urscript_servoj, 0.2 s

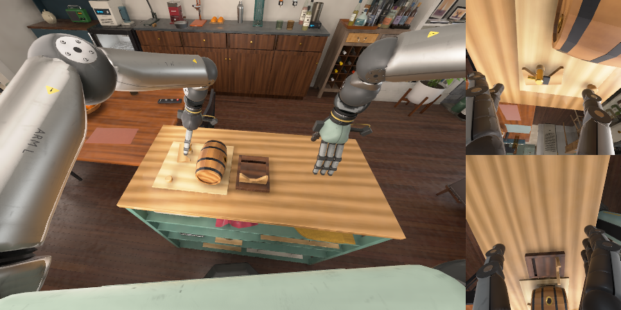R joints -37 135 32 116 -61 25 -22, 479 -322 174, 0 0 -100, -99 17 0, 126, tips 0 -75 145, 23 74 147, 0 74 147, -23 74 147. L joints 108 2 -129 63 -78 23 141, 644 150 110, 2 28 -96, -100 8 0, 126, tips 0 76 145, 23 -96 135, 0 -74 146, -23 -102 129. Torso joints 755. Base. Camera 133 -6 607, 63 -4 -77, -6 -100 0
servoj([-0.6428, 2.3561, 0.5525, 2.0209, -1.0645, 0.4284, -0.3801]) # right
rq_move(0) # right
set_thumb([0.000, -0.075, 0.145]) # right
set_index([0.023, 0.074, 0.147]) # right
set_middle([0.000, 0.074, 0.147]) # right
set_ring([-0.023, 0.074, 0.147]) # right
servoj([1.8903, 0.0397, -2.2561, 1.1040, -1.3533, 0.4074, 2.4573]) # left
rq_move(0) # left
set_thumb([0.000, 0.076, 0.145]) # left
set_index([0.023, -0.096, 0.135]) # left
set_middle([0.000, -0.074, 0.146]) # left
set_ring([-0.023, -0.102, 0.129]) # left
set_torso([0.755])
set_base([0.000, 0.000, 0.0000])

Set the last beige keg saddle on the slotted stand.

servoj([-0.6419, 2.3553, 0.5523, 2.0219, -1.0650, 0.4286, -0.3802]) # right
servoj([1.8213, 0.0373, -2.2680, 1.0303, -1.3446, 0.3915, 2.5073]) # left
set_thumb([0.000, 0.075, 0.145]) # left
set_index([0.023, -0.100, 0.131]) # left
set_middle([0.000, -0.073, 0.146]) # left
set_ring([-0.023, -0.102, 0.130]) # left
